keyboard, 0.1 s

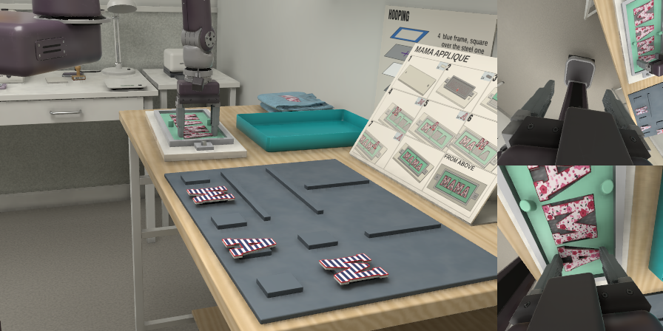R -112 348 1292, 0 100 0, 96 0 26, 72. L -436 58 1331, 0 100 0, 95 0 -31, 94. Base. Camera 386, 1 32 95, 100 -3 0

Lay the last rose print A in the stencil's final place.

R> z15
